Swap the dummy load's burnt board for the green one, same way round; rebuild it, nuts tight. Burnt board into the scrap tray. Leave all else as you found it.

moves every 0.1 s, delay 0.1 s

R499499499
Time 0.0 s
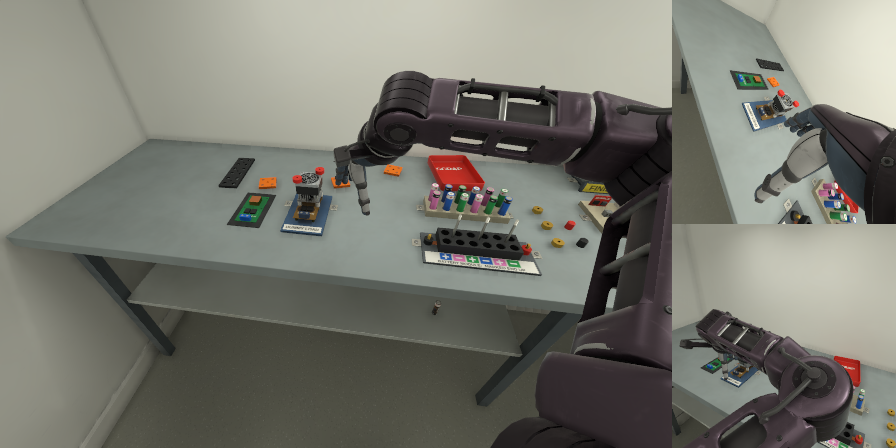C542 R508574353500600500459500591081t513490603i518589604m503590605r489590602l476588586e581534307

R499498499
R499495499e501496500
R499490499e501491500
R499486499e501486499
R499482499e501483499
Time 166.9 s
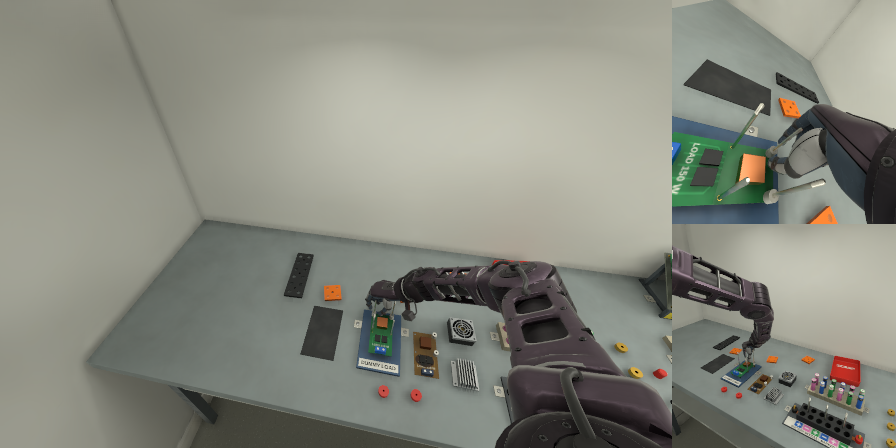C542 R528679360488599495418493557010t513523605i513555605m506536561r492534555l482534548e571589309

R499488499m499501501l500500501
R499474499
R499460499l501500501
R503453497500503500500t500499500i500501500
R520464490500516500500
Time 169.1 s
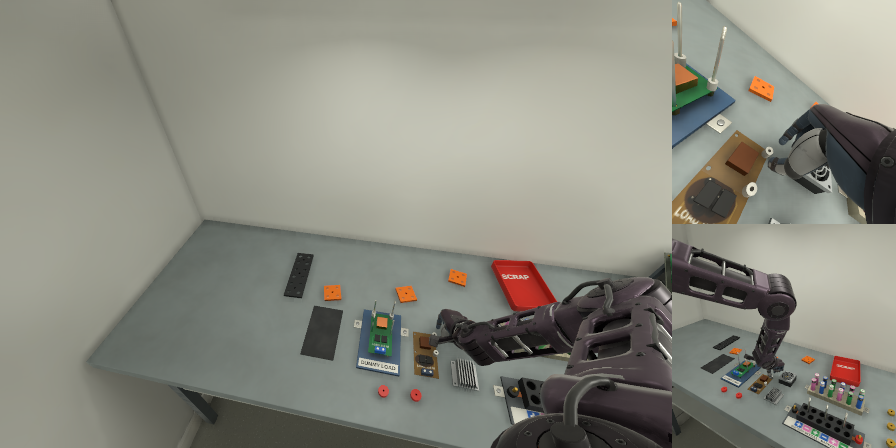C542 R569681344491599508517493598012t513522605i513557606m505537562r492534555l482533550e592580295

R494515502
R495513501500500499500
R498505501
hold
hold
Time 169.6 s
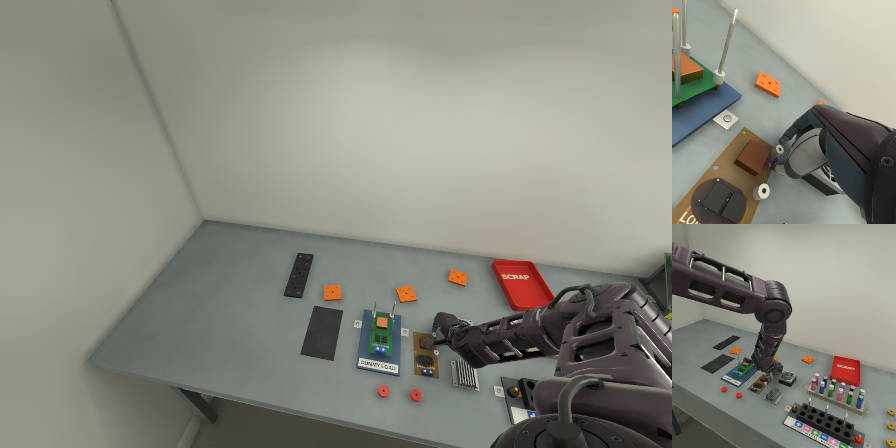C542 R568686345492599508517493598012t513522605i513557606m505537562r492534555l482533550e589585296

Rt500505500i501494500
R499500499
Rt500505500
Rt500505500i500494500
Rt500505500i500494500
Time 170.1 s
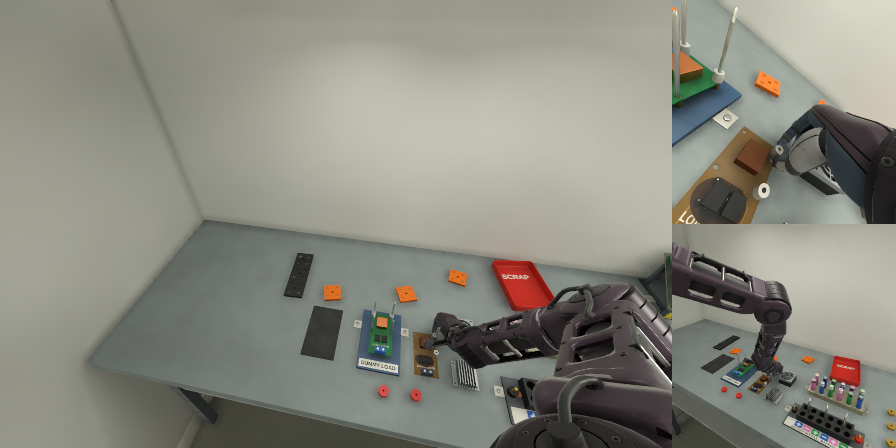C542 R568686345492599508517493598004t513527605i514551606m505537562r492534555l482533550e589585296

Rt500503500i500495500
Rt500504498i501495498
Rt500507497i501493496m501500497r500500498l501500498
Ri501493497
Rt501509498i501493498r500500497
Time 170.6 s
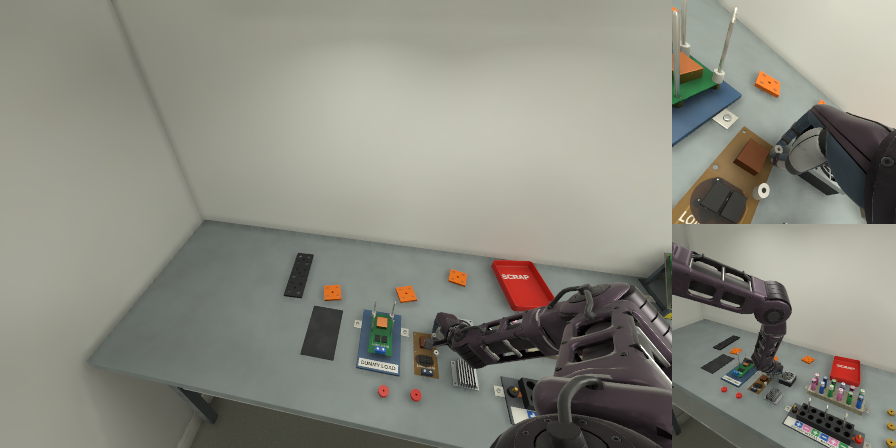C542 R568686345492599508517493598002t513528604i513548605m505537561r492534555l482533549e589585296

Rt501507499i501494499m500500497l500500498
Rr500500498
Ri501493498r500501498l500501499
R499498500l500501499e499497502
R499489500e503490502
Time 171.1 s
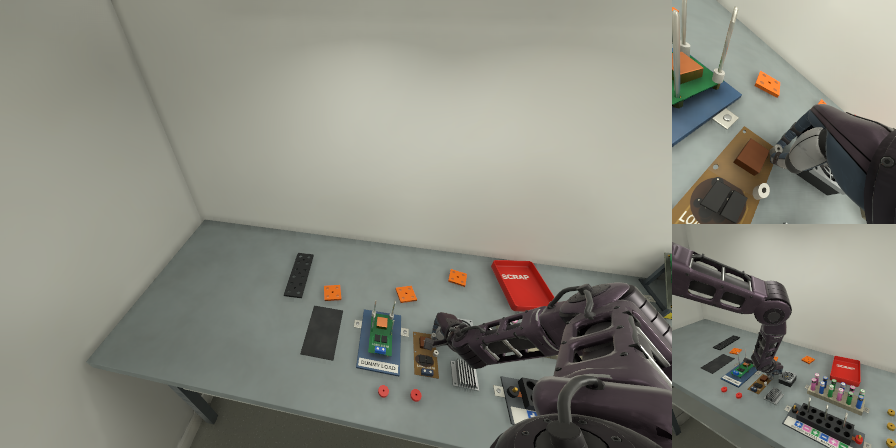C542 R568686345492599508517493598001t513529605i513548606m505537558r492534551l482533547e589585296

R498478500
R492467499
R485460499
R479456499
R473456499500499500500
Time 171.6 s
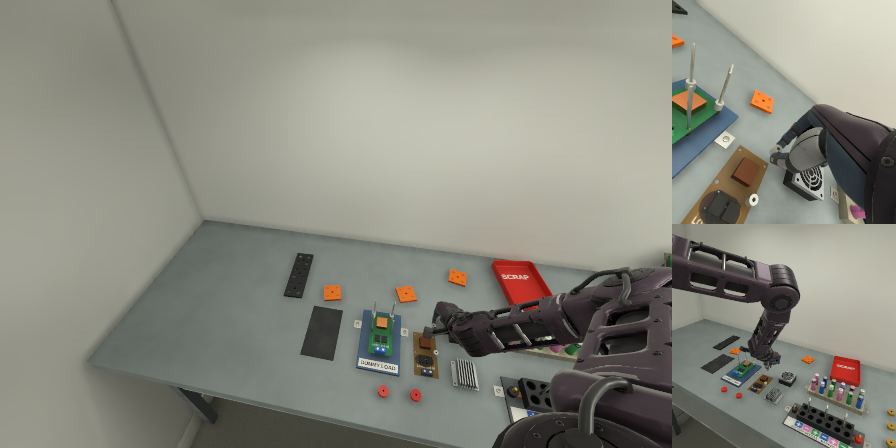C542 R564671345492599509518493598001t513529605i513548606m505537557r492534551l482534546e593576295

R466465499500496500500
R459476500500494500500t500508498i501492498
R454487500500492501500t500507498i501493498m500500499
R456497500500492501500e484507517
R469507500500494500500
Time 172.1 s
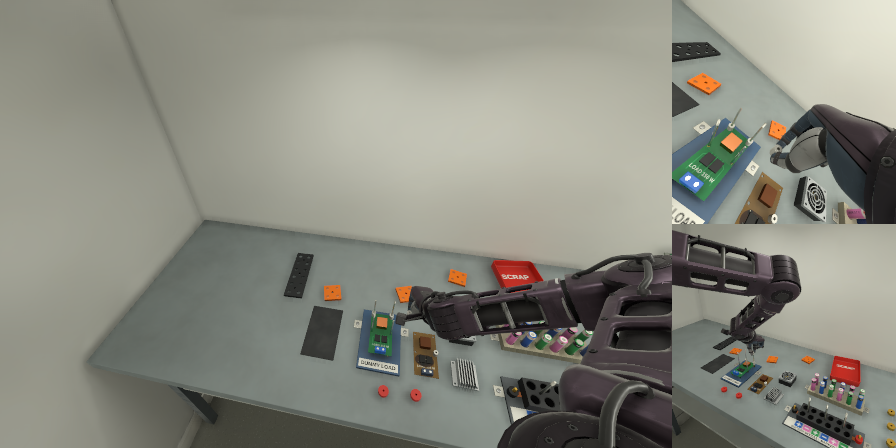C542 R544657344491599508508493599001t512529605i513548606m505537557r492534551l482534546e594571296

R485514500500497500500
R495513499
R499507499
R499502499
hold
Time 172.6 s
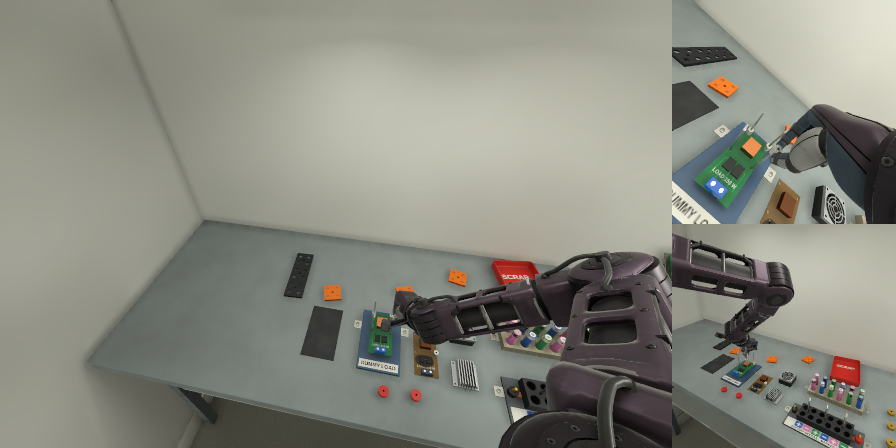C542 R538662345490599507504493600001t512529605i513548606m506537557r492534551l482534546e589575301

hold
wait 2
R500501499
hold
R499501499
hold
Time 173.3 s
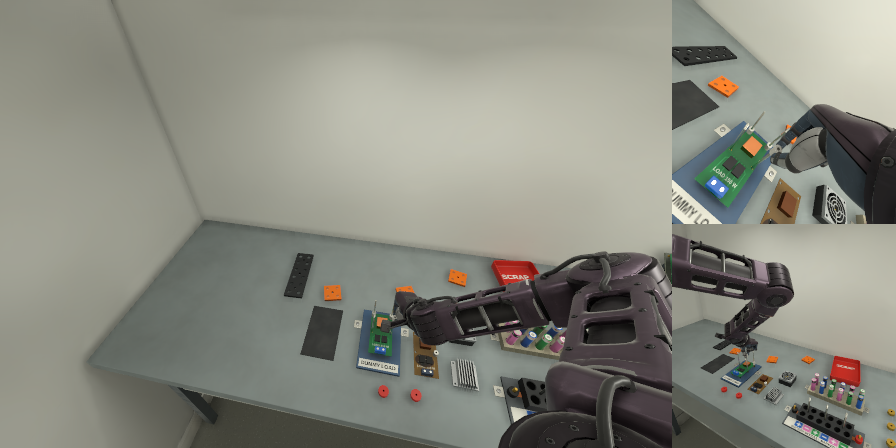C542 R538663344490599507504493600001t512529605i513548606m506537557r492534551l482534546e589575301

hold
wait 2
R498500500
R498501500
R499502499
R499502499
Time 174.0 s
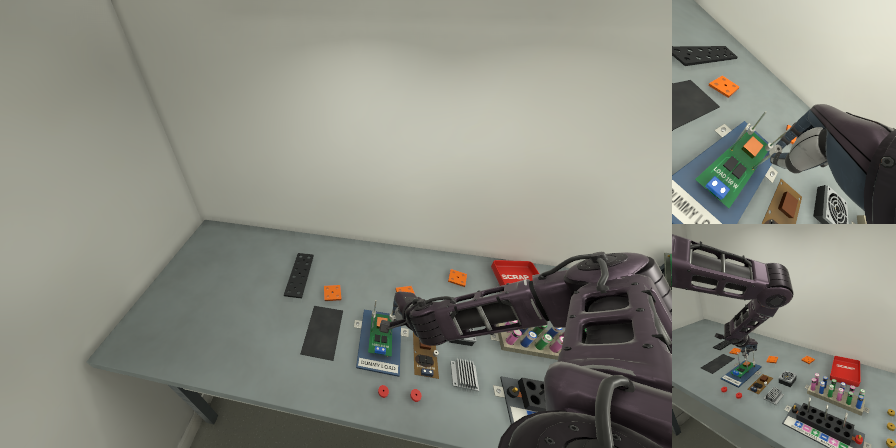C542 R538663345490599507504493600001t512529605i513548606m506537557r492534551l482534546e588576301

hold
R500501500
hold
hold
R499500499
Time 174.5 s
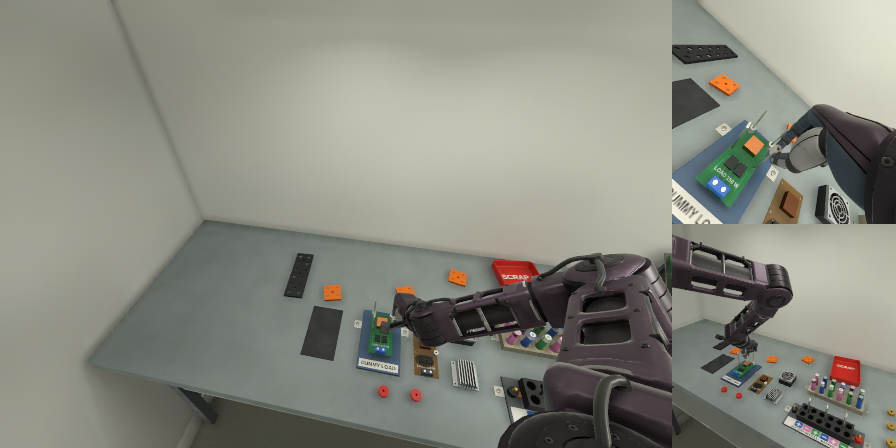C542 R538664345490599507504493600001t512529605i513548606m506537557r492534551l482534546e588576301

hold
hold
hold
R499503499
R499508499
R499512500t502507498i501494498m500500501
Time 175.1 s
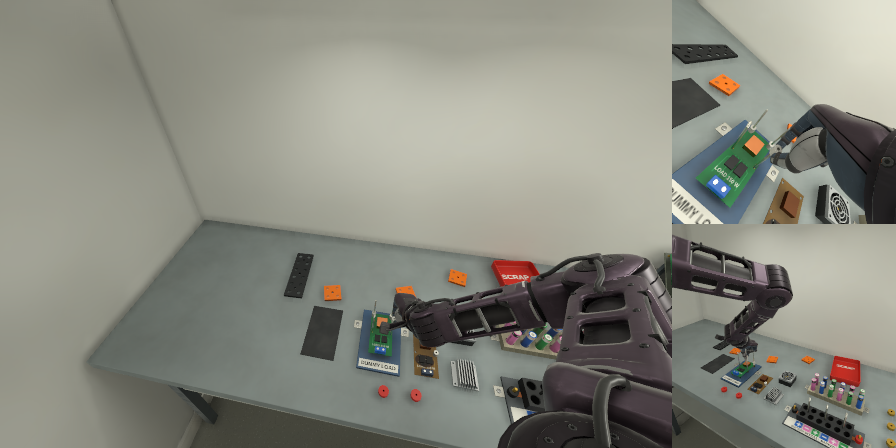C542 R538665344490599507504493600001t512529605i513548606m506537557r492534551l482534546e588577301

R499516500
R499520500
R499524499
R500522499
R499519499
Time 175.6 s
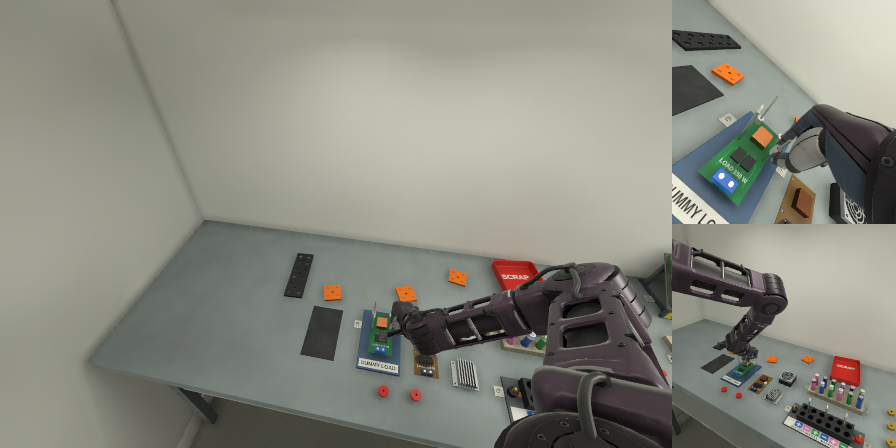C542 R538675345490599507504493600001t513529605i513548606m506537558r492534551l482534546e584583302

R499513500
R499506500t500505499i501495499
R499502499t500502500i500498500
Rt500499500i500501500
Rt500497500i499503500
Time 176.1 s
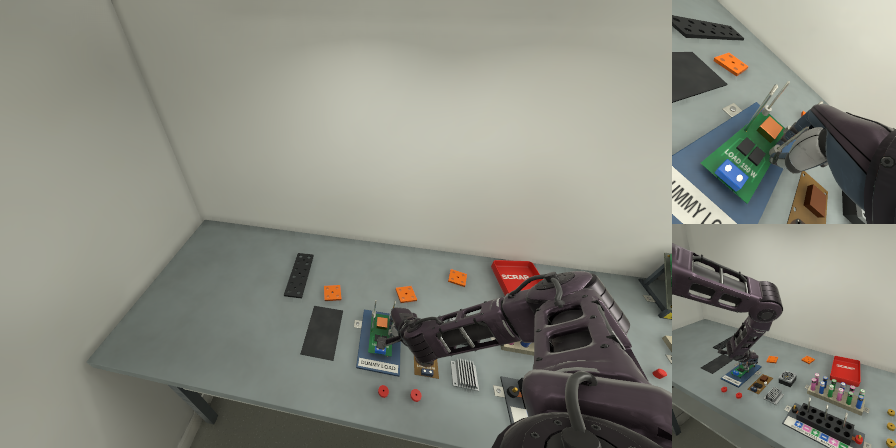C542 R538681345490599507504493600002t513528605i513549606m506537558r492534551l482534546e581587302

Rt500495499i499505499
Rt500494499i499508499m500500502r500500502l500500501
Rt500497499i500505499r500499502l500499502
Rt500499500r500500504l500499503
Rm500500502r500500502
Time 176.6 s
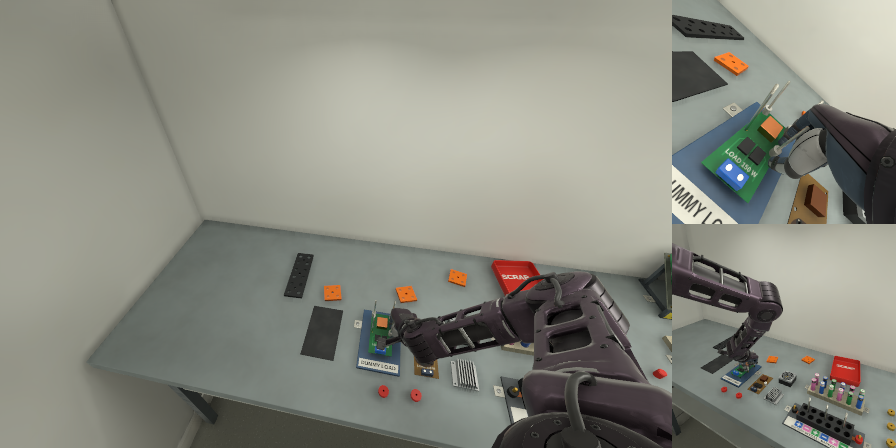C542 R538681344490599507504493600011t513523604i513555605m506537559r492534552l482534547e581587302

Rr500500502
Ri500499500l501500501
Rm500500501r500500501
Rm500500501
R499498500
R499489500m500500501e504491502
R499477499e509483501
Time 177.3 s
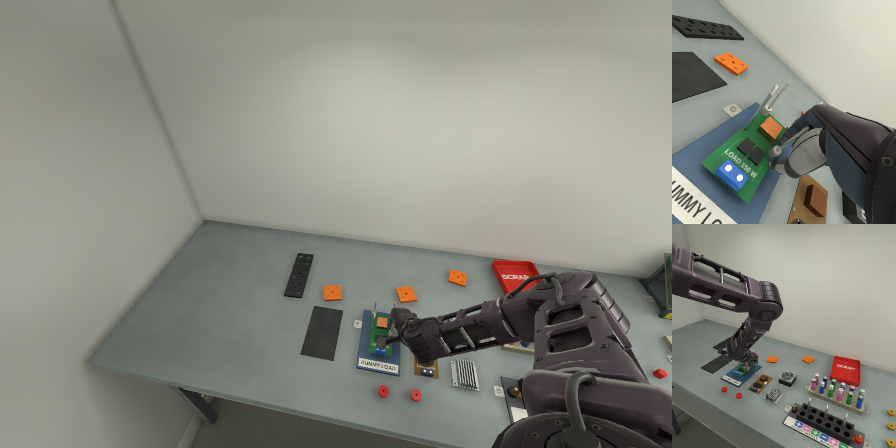C542 R538680345490599507504493600010t513523605i513555605m506537562r492534555l482533550e581587302

R500464499e515477498
R501458498t500499500i500501500e519474494
R510461494500501500500e523474488
R521470490500502500500
R533486485500504500500
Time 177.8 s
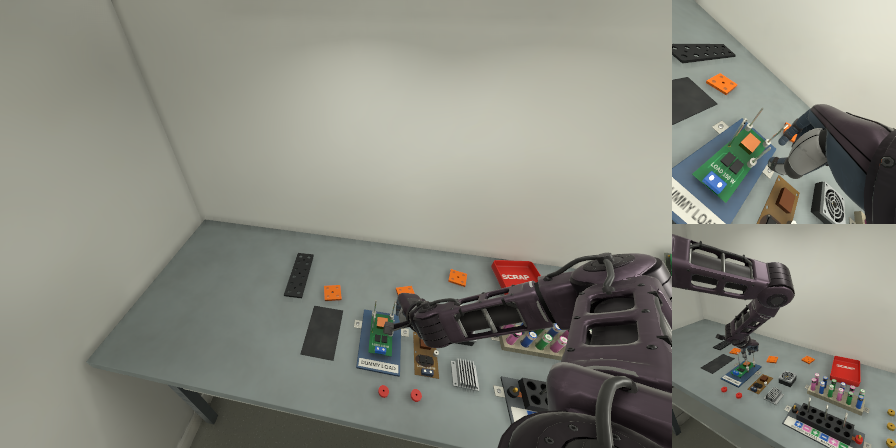C542 R541662343490599508505493600011t513522605i513556605m506537562r492534555l482533550e590575300

R541501481500505500500
R541517481500505500500
R536529484500504500500
R530536487500504500500
R524536489500503500500
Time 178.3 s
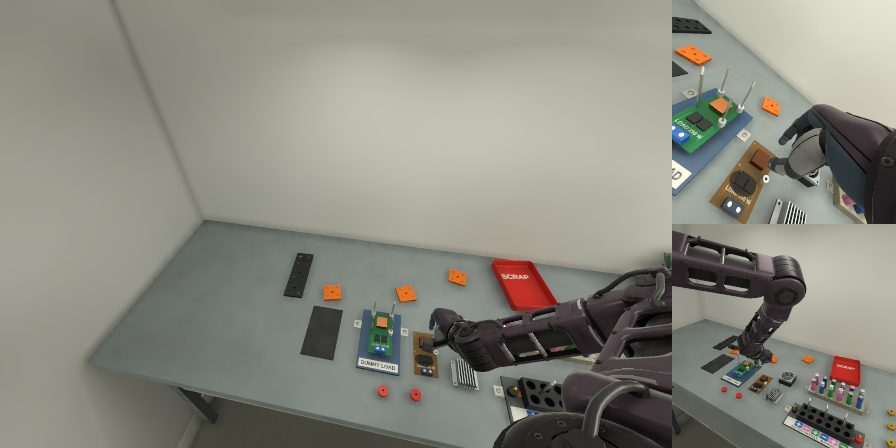C542 R561668335491599509513493599012t513522605i513556605m506537562r492534555l482533550e598571291

R516530492500502499500
R509523495
R503514498500501500500
R500506499
R499502500
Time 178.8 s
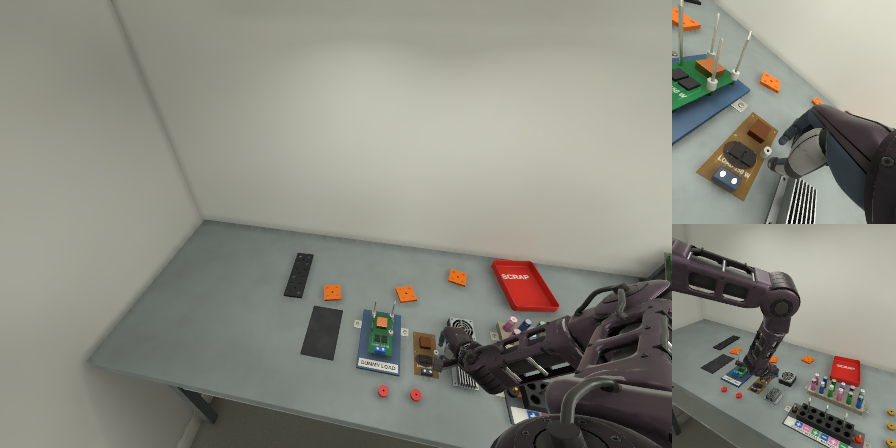C542 R568681332491599509516493598012t513522605i513556605m506537562r492534555l482533550e595579292

R499501500
hold
hold
hold
R496507502e493506506
R493514504
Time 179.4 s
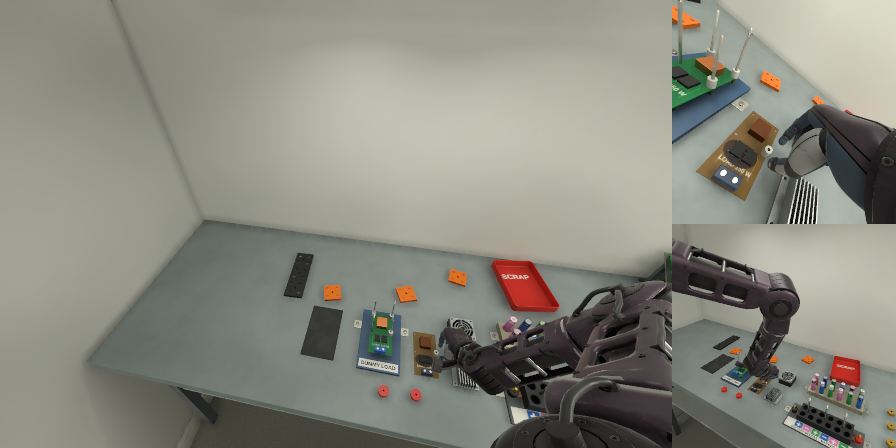C542 R568682332491599509516493598012t513522605i513556605m506537562r492534555l482533550e594579292

R494512504
R497506501500500499500
hold
hold
hold
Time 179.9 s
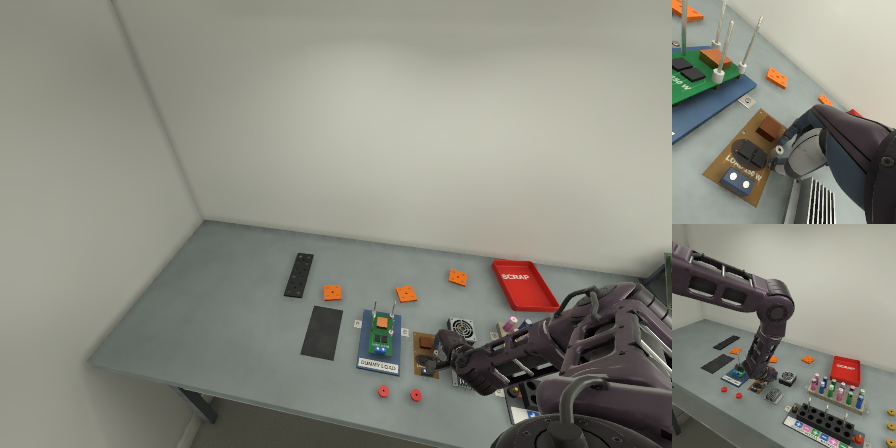C542 R566686333492599509516493598012t513522605i513556605m506537562r492534555l482533550e591583295

R500499500t500506500i500496500
hold
Ri500496500
Rt499505500i500496500
Rt499505500i500496500
Rt500505500i501496500
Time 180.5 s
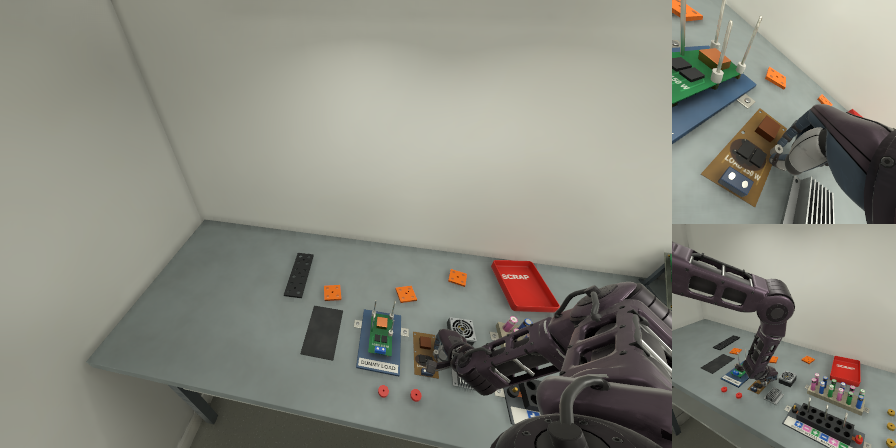C542 R566686333492599509516493598004t513528605i513552605m506537562r492534555l482533550e591583295

R499500500t501503499i501497499
Rt501504498i501496498m500500498r500500498l500500499
Rm500500497l500500498
Rt500506499i500494499r500500497
Rt500506499m500500497l500500498
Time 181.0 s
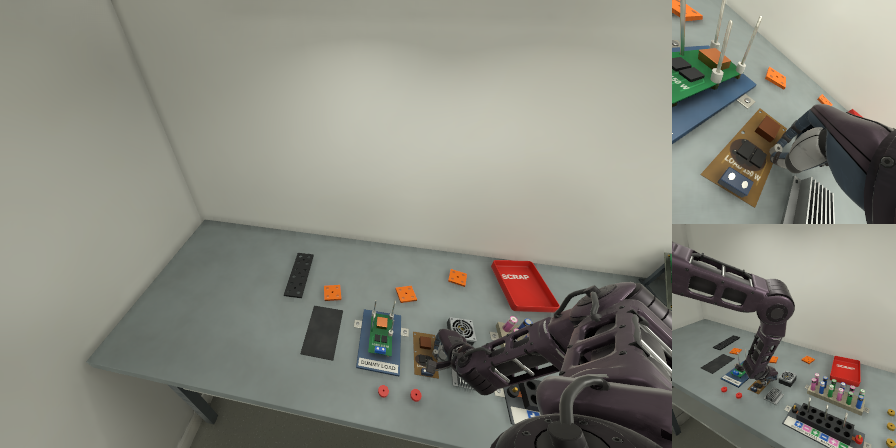C542 R566686333492599509516493598001t513530604i514550605m506537561r492534554l482533549e591583295

hold
hold
R498487500i501494498r500501499l500501499
R495474501
R484465505
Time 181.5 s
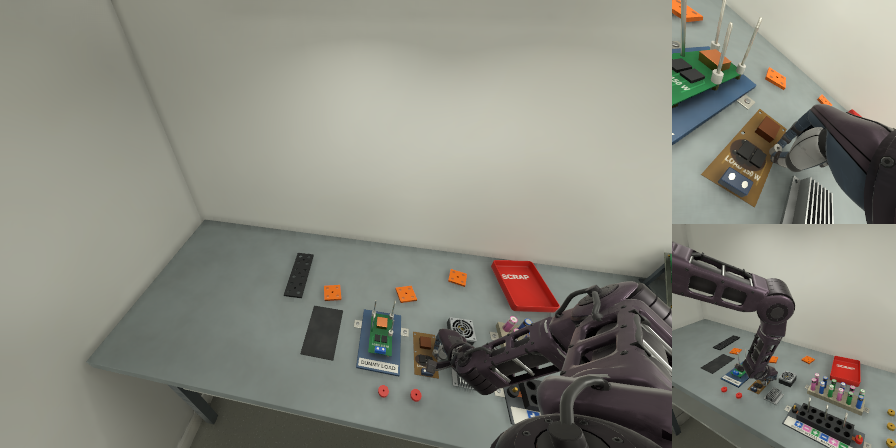C542 R566684333492599509516493598000t512530605i513550606m506537558r492534552l482533547e592582294

R471462509t501507498i501494498m500500499r500500499
R462461511
R458462513500498500500t501508498i501493498m500500498r500500499l500500499
R456468515500491500500r500501498e494491511
R454474516500482500500l500500499
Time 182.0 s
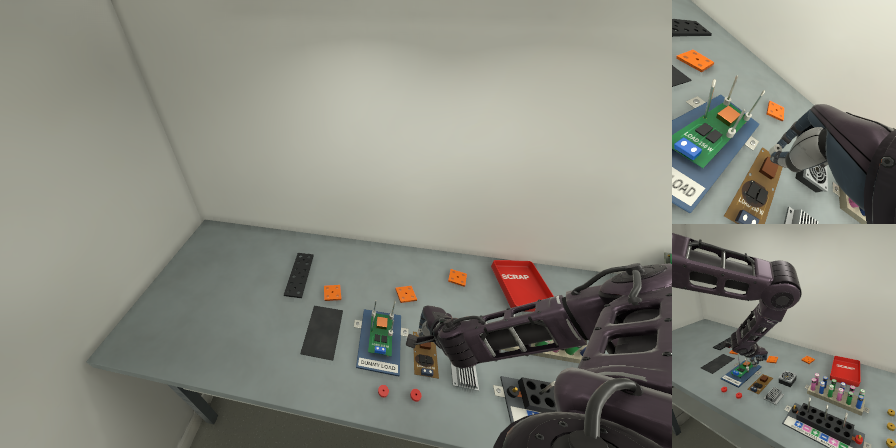C542 R551665338492599509515493599000t513530605i513549605m506537557r492534551l482534546e594573295

R455484516500472500500m500500499
R459494514500466501500i501492497
R466500511500468501500
R474502508500474500500
R486503504500486500500
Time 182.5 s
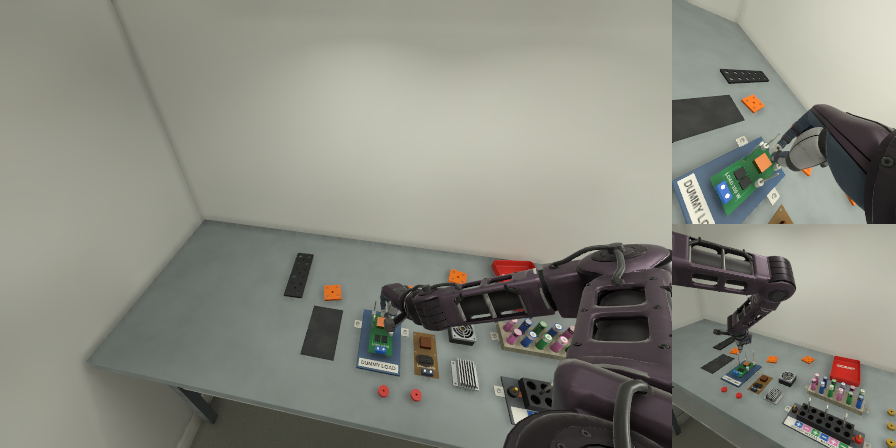C542 R529657345488599503467493594000t513531605i513549605m506537555r492535549l482534545e589571301

R495503501500495500500
hold
R500501499
hold
hold
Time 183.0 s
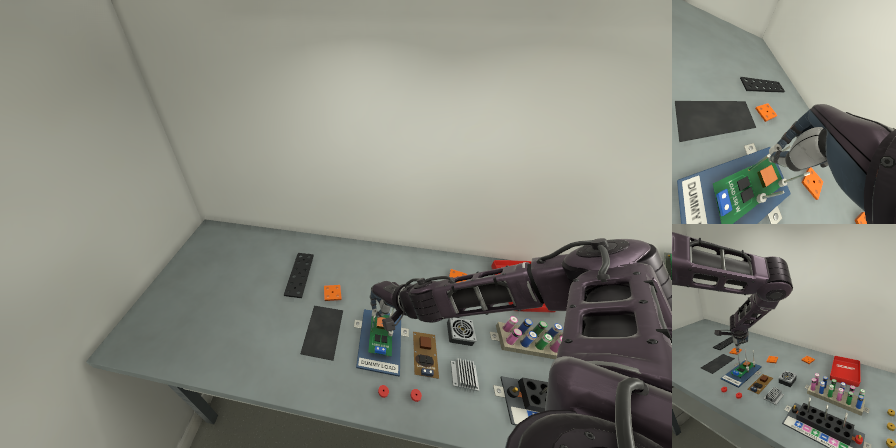C542 R526659347488599502456493589000t513530605i513549605m506537555r492535549l482534545e587572303

hold
R500500500
R500501500
R500501500
hold
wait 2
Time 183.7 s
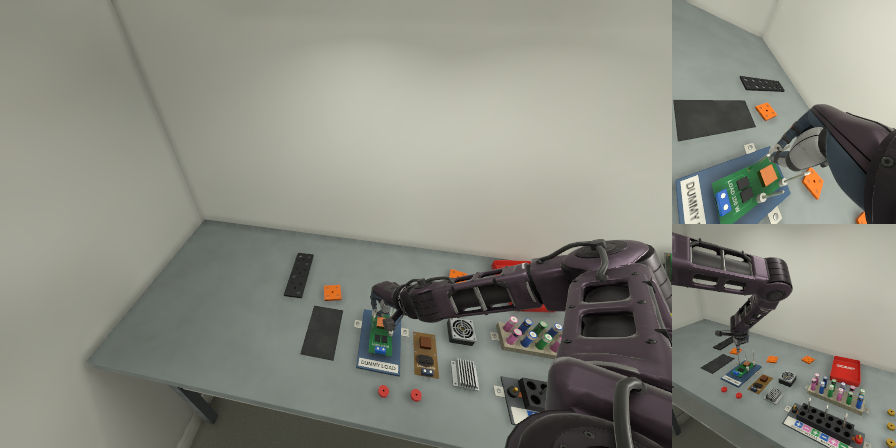C542 R526659347488599502456493589000t513530605i513549605m506537555r492535549l482534545e587572303

hold
R499501499
hold
R499502499
R500502499
R500502499
hold
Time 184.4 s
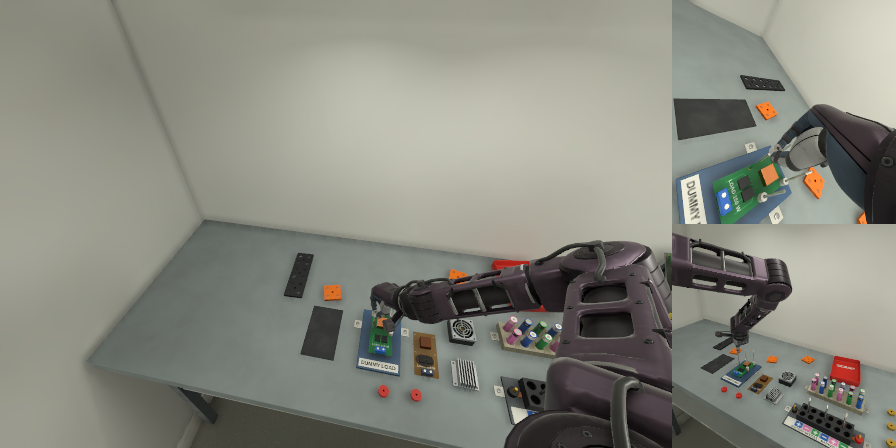C542 R526660347488599502456493589000t513530605i513549605m506537555r492535549l482534545e587573303

Rt502509497i501494498l500501499
R499500499
hold
hold
R499504500t500507498
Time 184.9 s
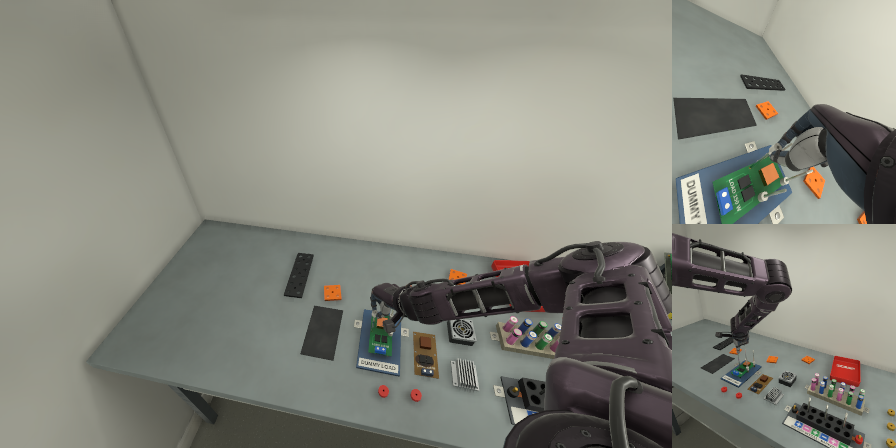C542 R526661347488599502456493589000t514531605i513550605m506537555r492535549l482535544e587573303

R499508499
R499512499
R499516500
R499521499e491512503
R499524499
